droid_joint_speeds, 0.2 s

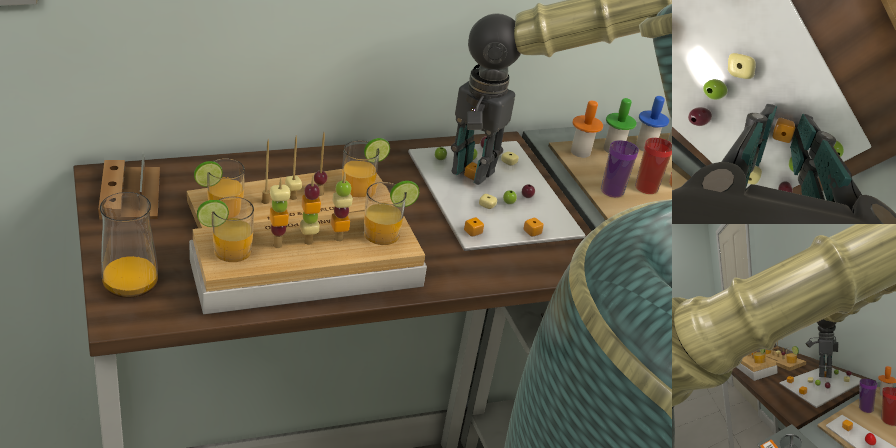R joints 135 52 36 113 -71 -67 -62, 675 -335 33, 0 0 -100, 96 27 0, 32. Torso joints 539. Base. Camera -300 770 955, 62 -51 -59, -60 -80 7

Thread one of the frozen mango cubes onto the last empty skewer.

[-0.03, 0.00, -0.02, 0.00, -0.02, 0.04, 0.00, 0.72, 0.000, 0.000, 0.000, 0.00]
